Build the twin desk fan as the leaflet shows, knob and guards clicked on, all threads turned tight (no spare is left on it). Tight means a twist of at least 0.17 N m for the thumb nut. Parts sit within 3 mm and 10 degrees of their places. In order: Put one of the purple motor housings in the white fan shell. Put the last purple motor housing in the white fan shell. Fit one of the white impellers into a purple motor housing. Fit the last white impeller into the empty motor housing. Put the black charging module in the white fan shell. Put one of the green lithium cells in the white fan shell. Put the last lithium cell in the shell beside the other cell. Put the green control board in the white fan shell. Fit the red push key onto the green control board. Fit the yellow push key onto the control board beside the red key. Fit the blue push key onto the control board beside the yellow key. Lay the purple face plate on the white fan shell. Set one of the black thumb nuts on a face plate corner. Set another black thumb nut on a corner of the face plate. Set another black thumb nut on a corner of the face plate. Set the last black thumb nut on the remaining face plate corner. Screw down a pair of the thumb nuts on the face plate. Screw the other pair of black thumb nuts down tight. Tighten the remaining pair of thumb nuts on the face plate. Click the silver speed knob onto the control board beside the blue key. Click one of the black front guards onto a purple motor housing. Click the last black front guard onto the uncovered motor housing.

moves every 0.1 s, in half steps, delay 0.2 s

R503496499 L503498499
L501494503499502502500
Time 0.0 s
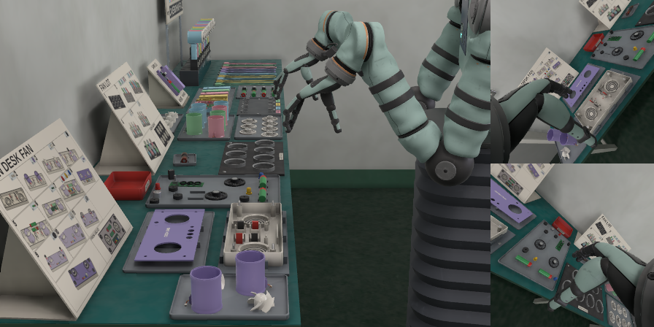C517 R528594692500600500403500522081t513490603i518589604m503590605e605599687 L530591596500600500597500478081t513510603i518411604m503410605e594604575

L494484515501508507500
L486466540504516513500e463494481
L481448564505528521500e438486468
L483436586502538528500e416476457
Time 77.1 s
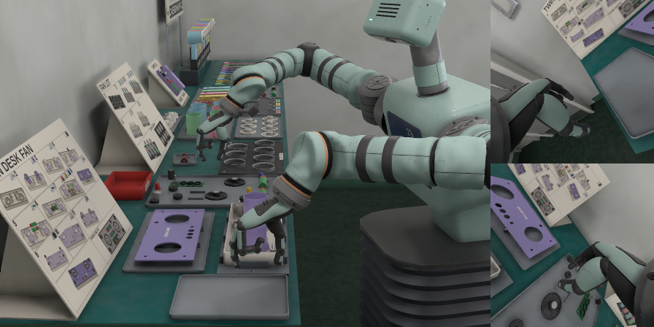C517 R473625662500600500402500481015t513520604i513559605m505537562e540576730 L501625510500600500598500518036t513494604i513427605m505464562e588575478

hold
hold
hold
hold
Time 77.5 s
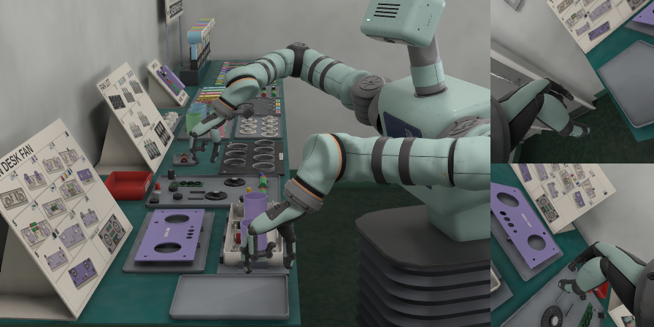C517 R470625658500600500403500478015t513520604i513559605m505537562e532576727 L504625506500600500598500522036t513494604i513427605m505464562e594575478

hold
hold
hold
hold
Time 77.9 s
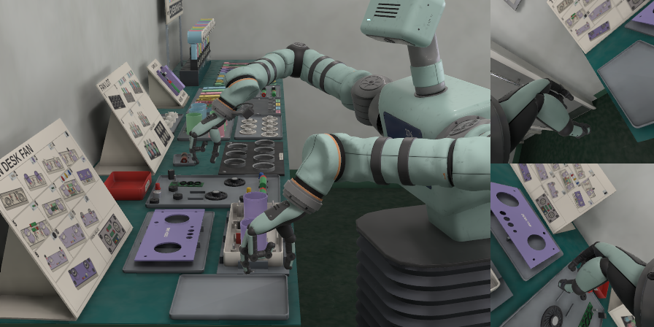C517 R470625658500600500402500478015t513520604i513559605m505537562e532576727 L504625507500600500598500522036t513494604i513427605m505464562e594575478

hold
R494502517504498502500 L494496512
R484508539507496504500 L481496528
R471518570512492506500 L464496553
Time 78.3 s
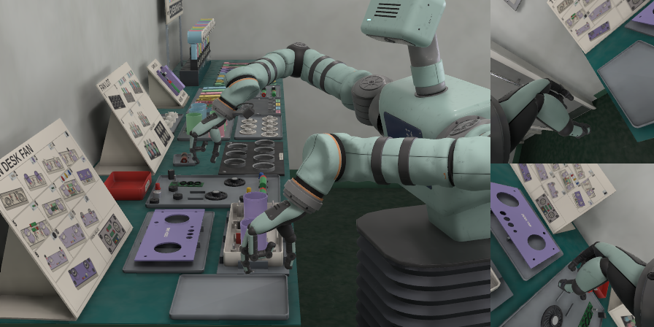C517 R470625658500600500403500478015t513520604i513559605m505537562e532576727 L504625507500600500598500522036t513494604i513427605m505464562e594575478

R457528597518488509500 L449496573
R450536611520486510500 L443496581
R448538615522484509500 L447498578
R449536618524484510500 L460498560
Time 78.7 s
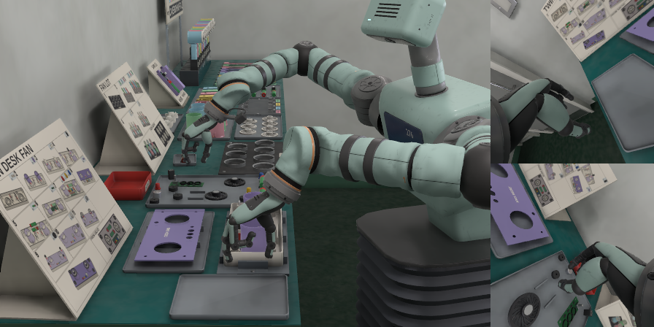C517 R462631675494599511404498470015t513520604i513559605m505537562e537575730 L495625519501600500598499522036t513494604i513427605m505464562e581579480

R452532612522486509500 L477498536
R463524585519490507500e495500497 L492496516
R477516553512494506500e485478486
R483510538509496505500e480466478
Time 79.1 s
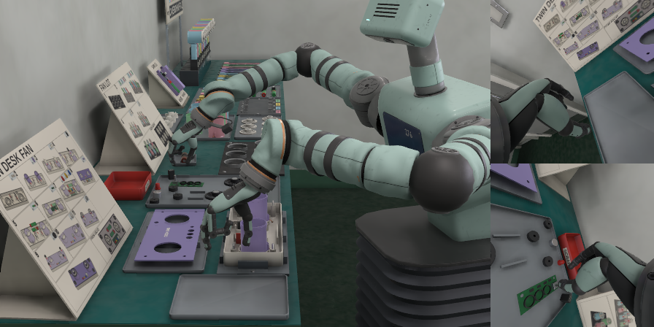C517 R451639701487596526409498460015t513520604i513559605m505537562e541577732 L487625531501600500598499522036t513494604i513427605m505464562e566583485

R484510537510496503500e476470477
R484512539510496503500e473468473
R485514542508496502500e469466468 L502496501
R485514542508496502500e465470464
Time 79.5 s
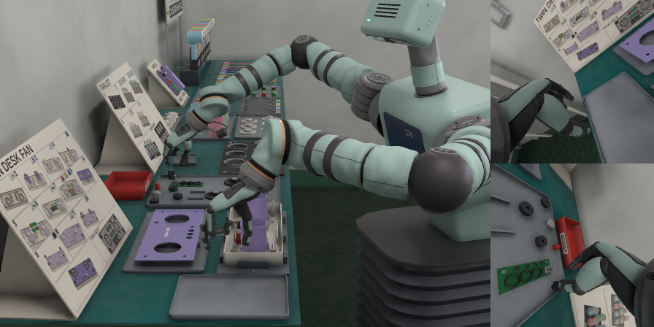C517 R446643710483593532410499456015t513520604i513559605m505537562e538571729 L486625531500600500598500522036t513494604i513427605m505464562e565583485

R490508529508498502500e472482472
R498500513e485492486
hold
R504496500500500500500
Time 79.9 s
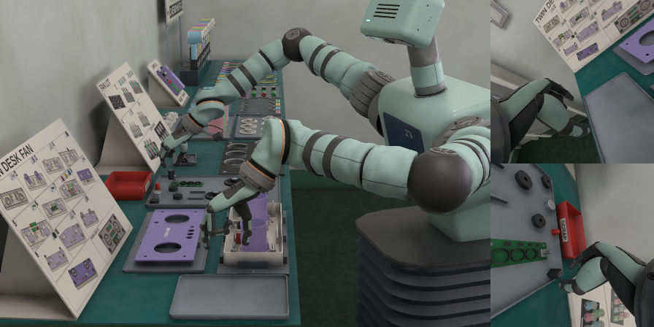C517 R443646717481591536411500453015t513520604i513559605m505537562e532565723 L486625531500600500598500522036t513494604i513427605m505464562e565583485

hold
hold
hold
hold
hold
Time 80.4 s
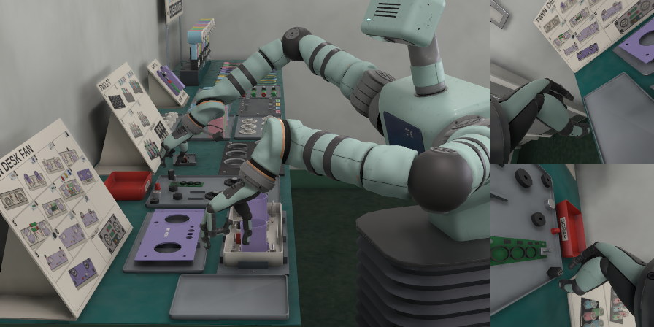C517 R443646718481591536411500453015t513520604i513559605m505537562e532564723 L486625531500600500598500522036t513494604i513427605m505464562e565583485

R504496497 L504496497
R503496495 L505498496
L504498497
hold
hold
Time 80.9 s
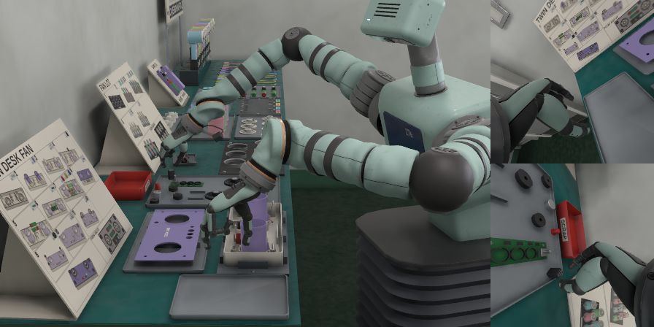C517 R443646717481591536412500453015t513520604i513559605m505537562e532564723 L487625530500600500598500522036t513494604i513427605m505464562e566583485

R504496497500498500500
R505500496500496500500
R502510496
R501518498500498500500
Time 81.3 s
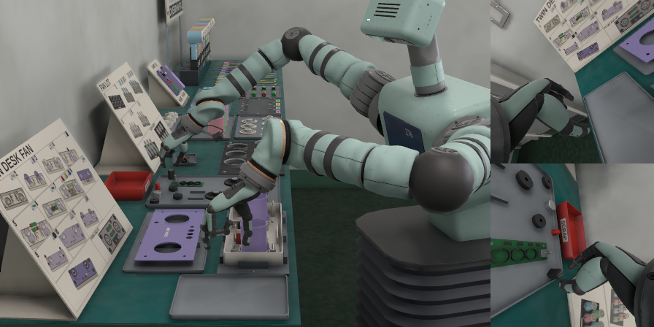C517 R443646717481591536412500453015t513520604i513559605m505537562e532564723 L487625531500600500598500522036t513494604i513427605m505464562e566583485

R503518499e489518499
R504514500
R504506500
hold
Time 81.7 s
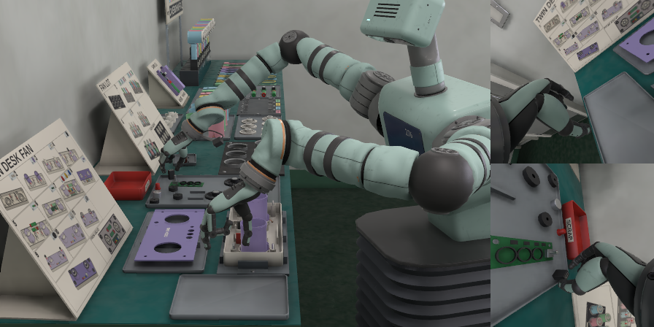C517 R443650716481591536413500451015t513520604i513559605m505537562e531566723 L487625530500600500598500522036t513494604i513427605m505464562e566583485

hold
Rt500503500i500497500
R503498499t500505500i500495500
Ri500495500
Rt499504500i500495500
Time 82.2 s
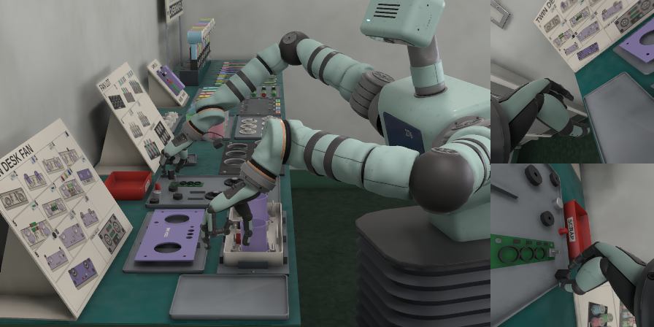C517 R443651716480591536413500451013t513522604i513557605m505537562e531567723 L487625530500600500598500522036t513494604i513427605m505464562e566583485

Rt499504500i500495500
Rt500504500i501495500
Rt500501500i500498500
Rt501505498i501494498m500500499
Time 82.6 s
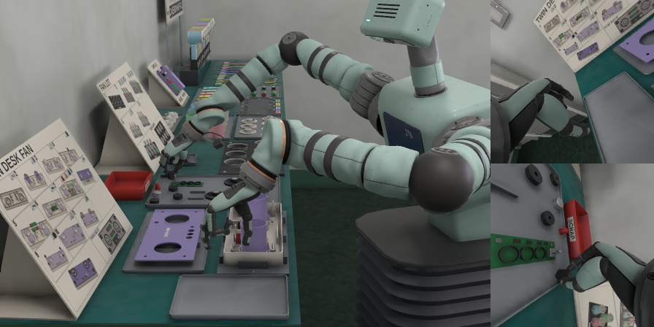C517 R443651717480591536413500451006t512526605i513552606m505537562e531567723 L487625531500600500598500522036t513494604i513427605m505464562e566583485

Rm500500497
Rt501508498i501492498
Ri501493498m500500497
Rm500500497
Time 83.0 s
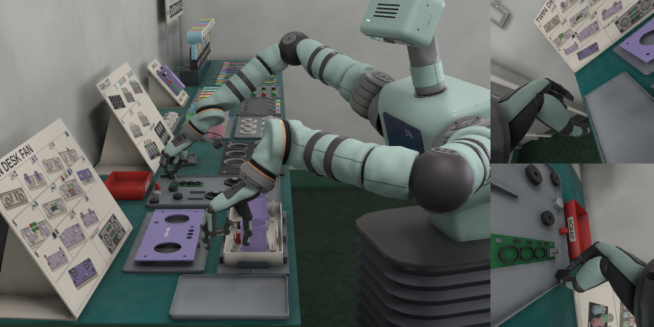C517 R443651717480591536413500451005t513526604i513551605m505537560e531567723 L487625531500600500598500522036t513494604i513427605m505464562e566583485

hold
R503494499
R503480499m500500497
R505462496e505482496
R508442488500506500500e513476500
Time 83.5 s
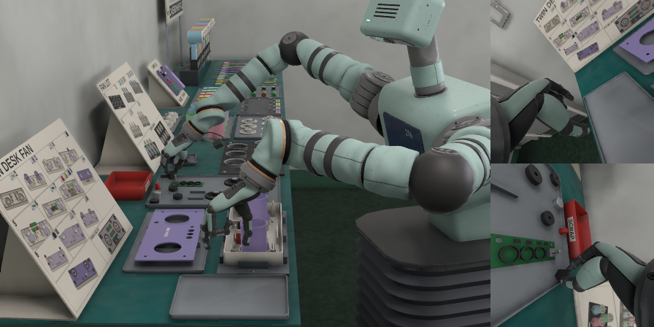C517 R443651717480591536413500451005t513526604i513551606m505537557e531567723 L487625531500600500598500522036t513494604i513427605m505464562e566583485

R515434476500516500500e522484509
R526452450501532498500e512500508
R536474426501546498500e491502495
R541488411500558500500e467500476
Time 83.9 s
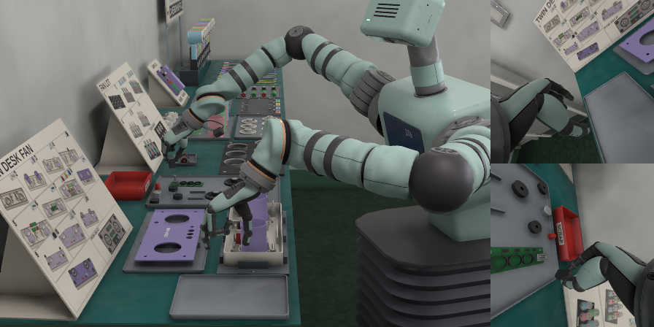C517 R445639713484592537409500459005t513526604i513551606m505537555e536564725 L487625531500600500598500522036t513494604i513427605m505464562e566583485

R545492399501564503500e446496457
R548496397502566501500
R551496396500568500500
R553498397501568498500
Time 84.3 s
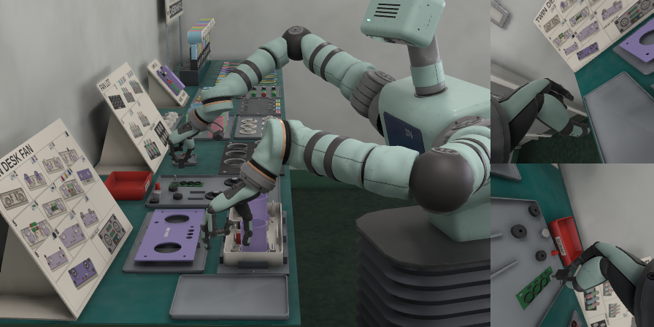C517 R454637693500592540400499502005t513526604i513551606m505537555e526563718 L487625531500600500598500522036t513494604i513427605m505464562e566583485

R552498399501566498500
R550498398501566498500
R549498399499566497500
R551498400499568497500
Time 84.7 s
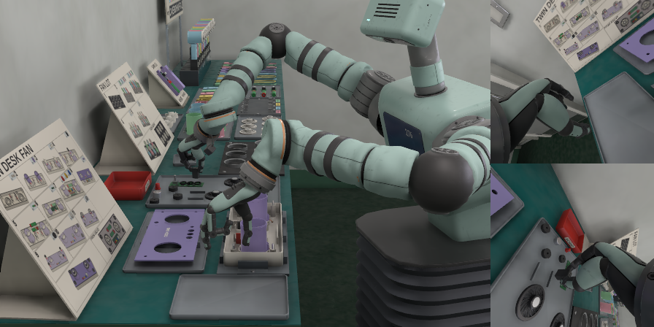C517 R464637674517592536411499545005t513526604i513551606m505537555e515559702 L487625530500600500598500522036t513494604i513427605m505464562e566583485

R553498401499568497500
R553498401499566497500
R553498401499566497500
R551498405499564497500
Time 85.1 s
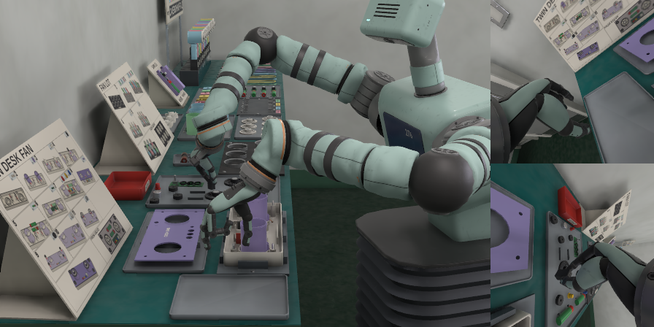C517 R475637651532592523444499583005t513526604i513551606m505537555e506560679 L487625530500600500598500522036t513494604i513427605m505464562e566583485

R547500412499560497500
R537506431498548499500
R526514453496534498500
R515522476496518498500
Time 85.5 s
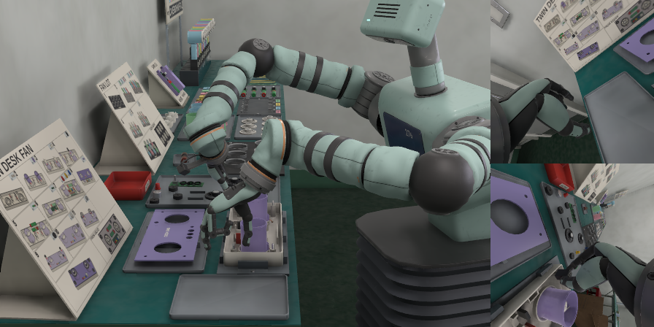C517 R486637628540592504492499600003t513528604i513549605m505537555e502567662 L487625530500600500598500522036t513494604i513427605m505464562e566583485

R508526493498506499500
R504520502
R501510503
R502504501
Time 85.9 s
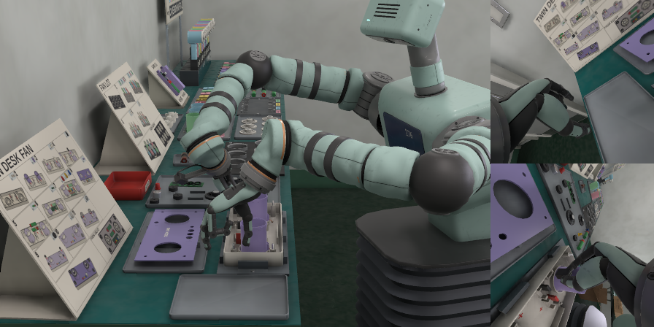C517 R489641623540591499504500600003t513528604i513549605m505537555e501571660 L487625530500600500598500522036t513494604i513427605m505464562e566583485

R504504502
R504504502
R501502503
hold
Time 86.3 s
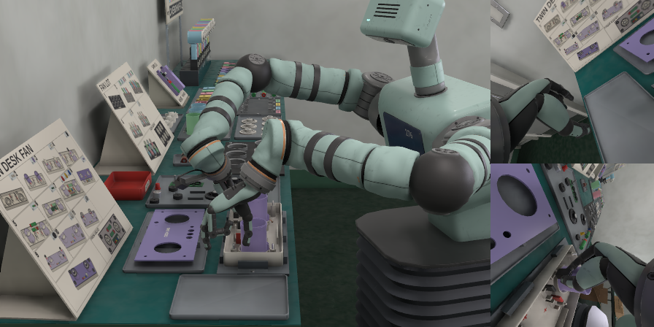C517 R489644623541591498504500600003t513528604i513549605m505537555e501573660 L487625530500600500598500522036t513494604i513427605m505464562e566583485

hold
hold
hold
hold
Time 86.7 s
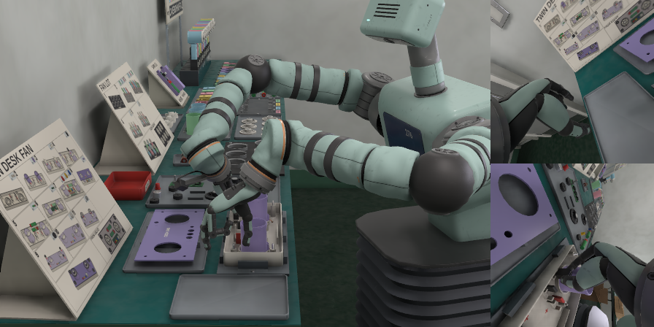C517 R489644623541591498504500600003t513528604i513549605m505537555e501573660 L487625530500600500598500522036t513494604i513427605m505464562e566583485

hold
hold
hold
hold
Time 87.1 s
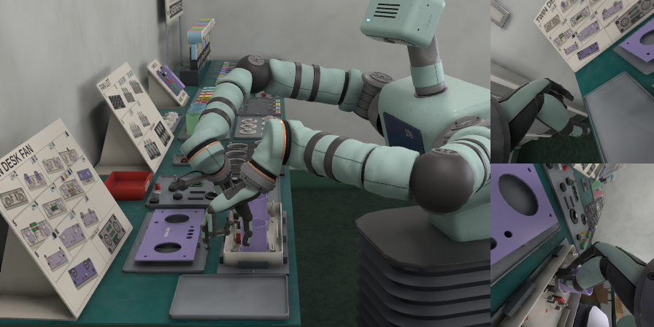C517 R489644623541591498504500600003t513528604i513549605m505537555e501573660 L487625530500600500598500522036t513494604i513427605m505464562e566583485

R502498505
hold
hold
hold
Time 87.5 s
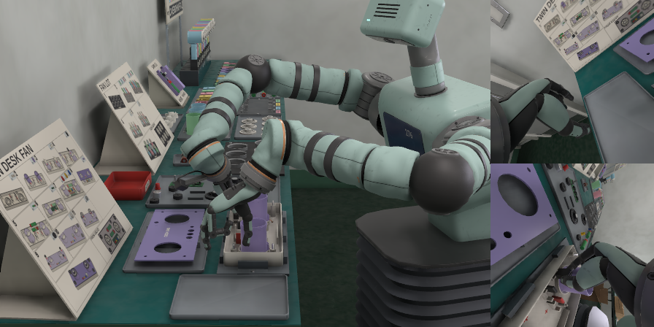C517 R489644623540591498504500600003t513528604i513550605m505537555e501573660 L487625530500600500598500522036t513494604i513427605m505464562e566583485

hold
hold
hold
R503498504497502501500
R503498504495502502500
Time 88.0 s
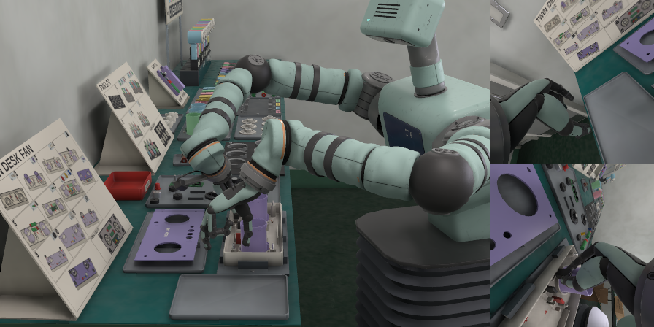C517 R489644623541591498504500600004t513528604i513550605m505537555e501573660 L487625530500600500598500522036t513494604i513427605m505464562e566583485

R503500504495502502500
R503504504
R502508501497500501500
R502510501
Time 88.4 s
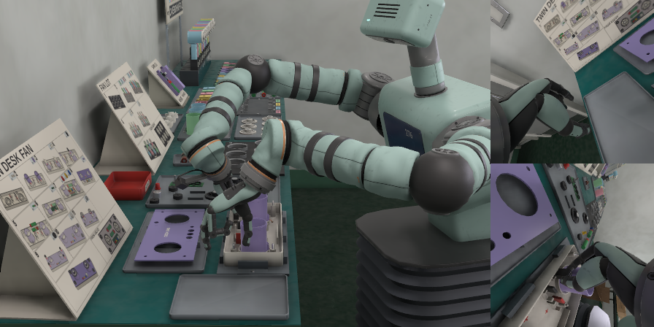C517 R489645623540592495505503600004t513527604i513551606m505537555e501574663 L487625530500600500598500522036t513494604i513427605m505464562e566583485

R504508502
R504506502
hold
R501498503
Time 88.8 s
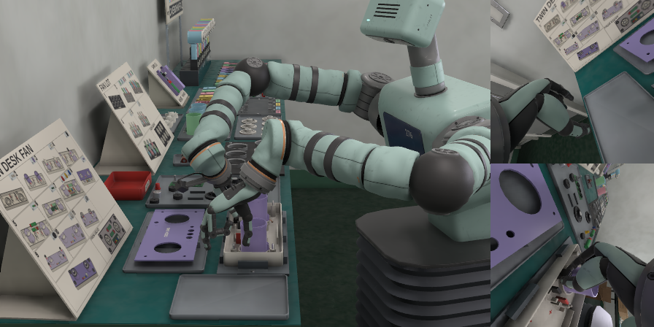C517 R489647623539592494505504600005t513527604i513551606m505537555e500576663 L487625530500600500598500522036t513494604i513427605m505464562e566583485

hold
hold
hold
R504502502
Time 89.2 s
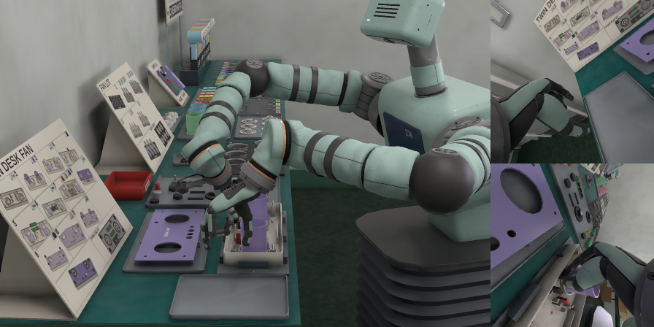C517 R489648623539592494505504600005t513527604i513551606m505537555e500576663 L487625530500600500598500522036t513494604i513427605m505464562e566583485

R504506502
R501506503
R501506503t501505499i501494499
Rt500502500i500498500
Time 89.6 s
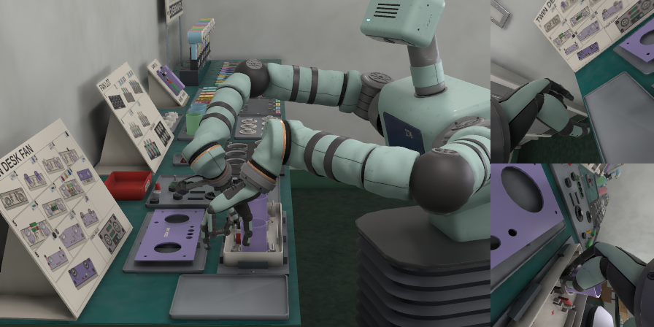C517 R489648623539592494505504600005t513527604i513551606m505537555e500577663 L487625530500600500598500522036t513494604i513427605m505464562e566583485

Rt500499500i500501500
Rt500499500
Rt500498500i500502500
Rt500498500i500502500
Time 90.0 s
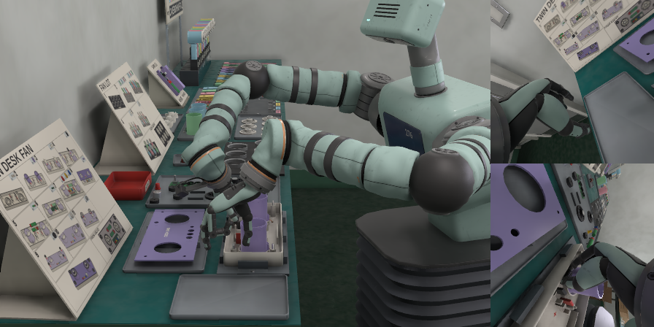C517 R489649623539592494505504600007t513526605i513552606m505537555e500577663 L487625530500600500598500522036t513494604i513427605m505464562e566583485

Rt500497500i499503500
Rm500500502
Rm500500504
hold
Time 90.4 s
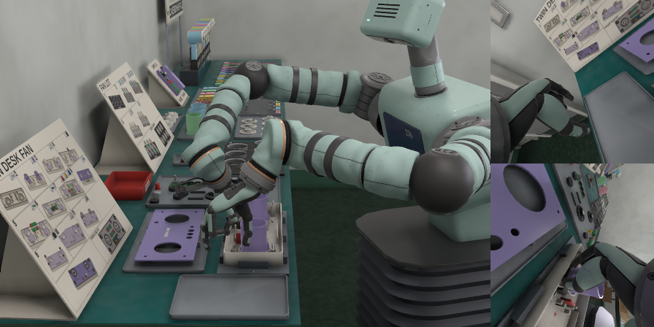C517 R489650623539592494505504600011t512523605i513555606m505537555e500577663 L487625530500600500598500522036t513494604i513427605m505464562e566583485

Ri500500499m500501503
Rm500501503
Rm500500502
Rm500500502
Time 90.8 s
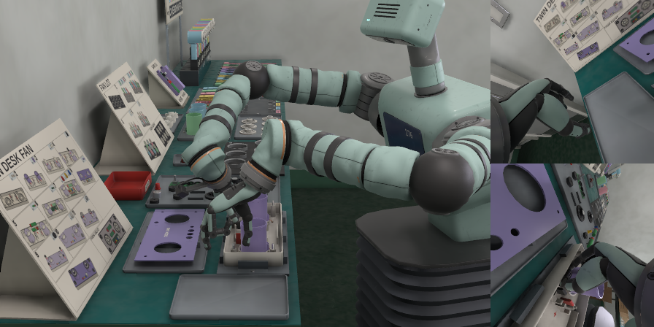C517 R489650623539592494505504600012t512522605i512556605m505537559e500577663 L487625530500600500598500522036t513494604i513427605m505464562e566583485

hold
Rm500500501
hold
Rm500499501
R502482501
R503462504
R504438506500502500500
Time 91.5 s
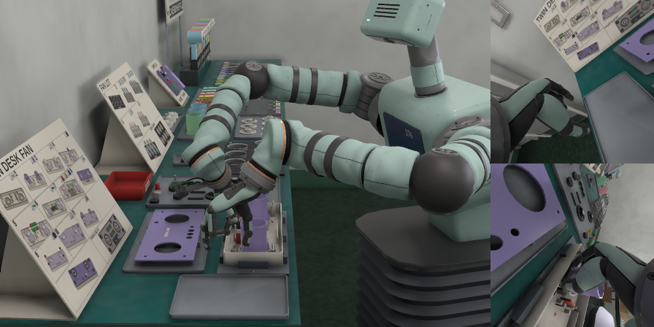C517 R489649623539592494505504600012t512522605i512556605m505537562e500577663 L487625530500600500598500522036t513494604i513427605m505464562e566583485

R505424512501506498500t500497500i500503500
R508432529504516500500
R513454549507528499500i500503500
R517476572510540498500
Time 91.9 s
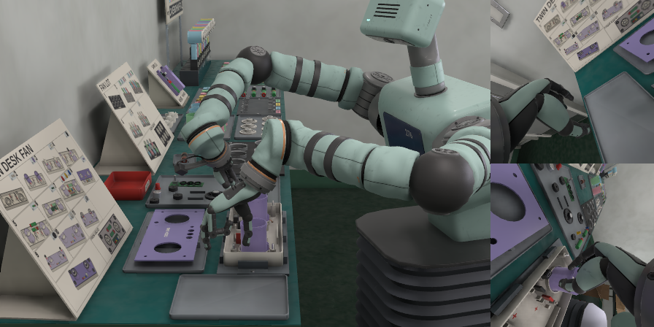C517 R489634626539592493511503599015t512520605i512558605m506536562e502567667 L487625530500600500598500522036t513494604i513427605m505464562e566583485

R520492589513548500500
R523498595515550501500
R523498595515552501500
R523502595516554504500
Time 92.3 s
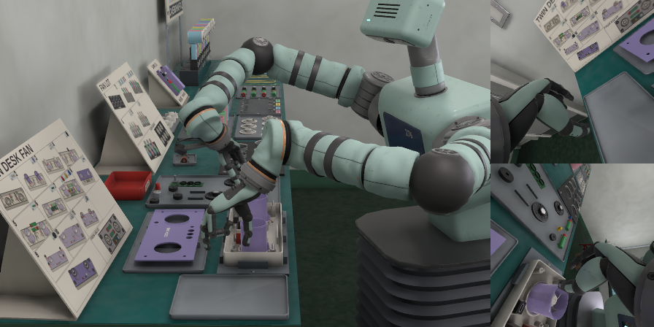C517 R493632641535593489539496592016t512519605i512560605m506536562e504566679 L487625530500600500598500522036t513494604i513427605m505464562e566583485

R526506594515552506500e534522592
R526516594517552506500e539526590
R524524593516552508500
R525528591515550510500
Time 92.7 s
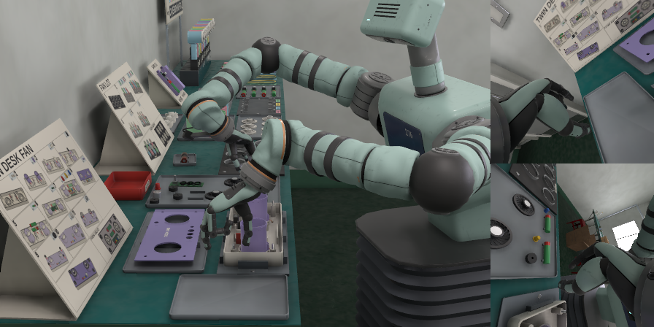C517 R497633661527595487572489569016t512519605i512560605m506536562e511568701 L487625530500600500598500522036t513494604i513427605m505464562e566583485

R523528591517550511500
R525528591519550512500
R524528589518548514500
R523528582515546514500
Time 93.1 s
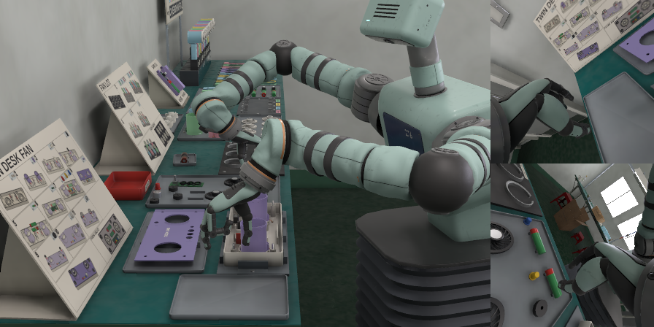C517 R502640682514598490593490534016t512519605i512560605m506536562e523573719 L487625530500600500598500522036t513494604i513427605m505464562e566583485

R522526572513540514500
R516520553511528510500
R510514532507518508500
R504506513
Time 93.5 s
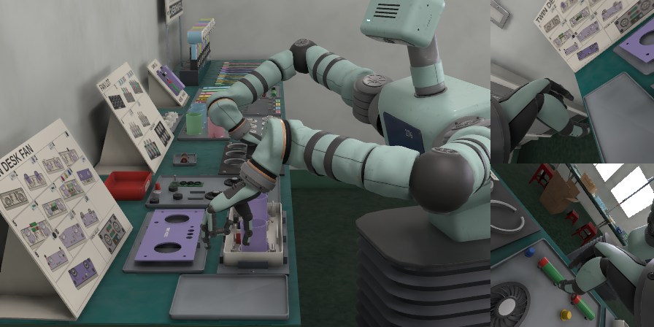C517 R506647700502600499600498500016t512519605i512560605m506536562e539574731 L487625531500600500598500522036t513494604i513427605m505464562e566583485

R503500504502502501500
hold
hold
hold
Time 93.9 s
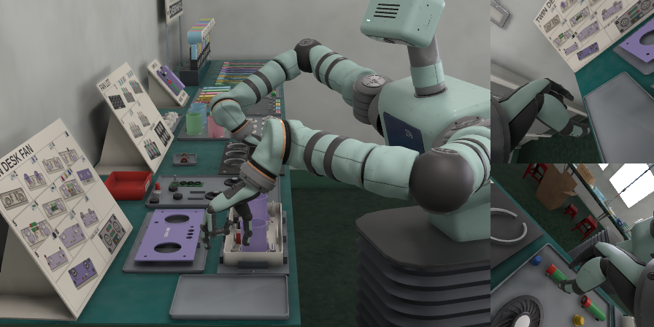C517 R507648702500600500600500496016t512519605i512560605m506536562e540574732 L487625531500600500598500522036t513494604i513427605m505464562e566583485

hold
R501496498
R502496496
R502496496
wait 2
R502498496
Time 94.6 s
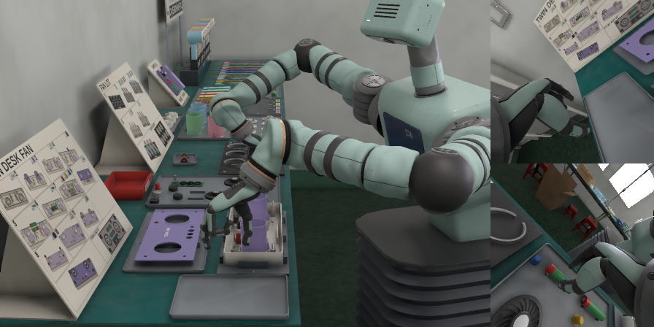C517 R507648702500600500600500496016t512519605i512560605m506536562e540574731 L487625531500600500598500522036t513494604i513427605m505464562e566583485

R502500496
R502510496
R503522499
R503524499
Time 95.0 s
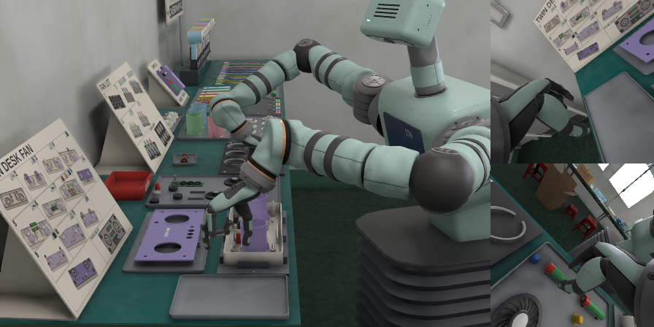C517 R507649701500600500600500496016t512519605i512560605m506536562e539574731 L487625530500600500598500522036t513494604i513427605m505464562e566583485

R501518498
hold
R502500501499500502500
hold
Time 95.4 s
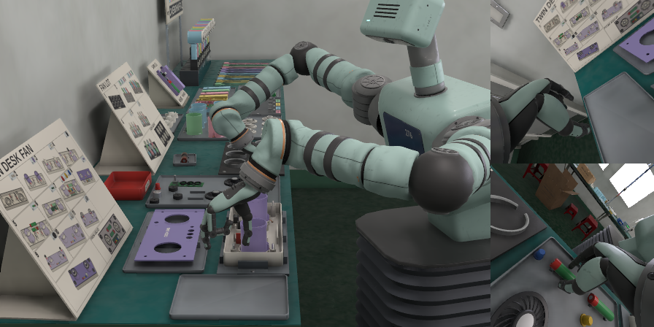C517 R506654701500600500600500496016t512519605i512560605m506536562e538575731 L487625531500600500598500522036t513494604i513427605m505464562e566583485

R503496499t500506500i500496500
hold
Rt500506500i500496500
Rt500505500i500495500
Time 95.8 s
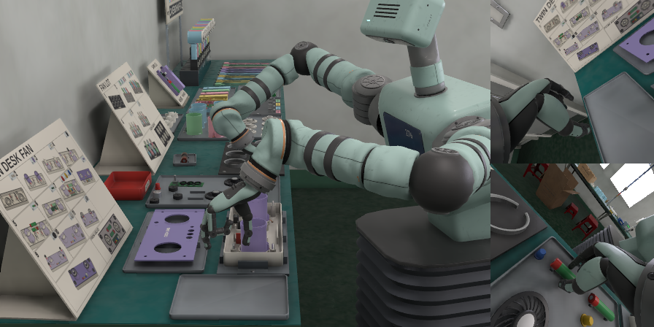C517 R507654701500600500600500496011t512523605i513557605m506536562e538575731 L487625531500600500598500522036t513494604i513427605m505464562e566583485

Rt500505500
Rt500501500i500499500
Rt501505498i501496499m500500499
Rt501506498i501495498m500500498
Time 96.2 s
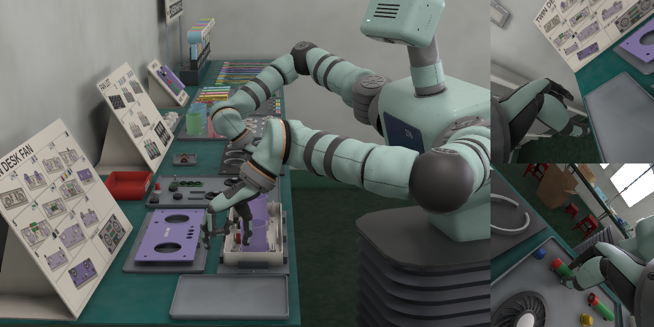C517 R506654701500600500600500496007t512526605i512555606m506536562e538575731 L487625531500600500598500522036t513494604i513427605m505464562e566583485

Rt501507498i501493498m500500497
Rm500500497
Rm500500497
Ri501494499m500500497
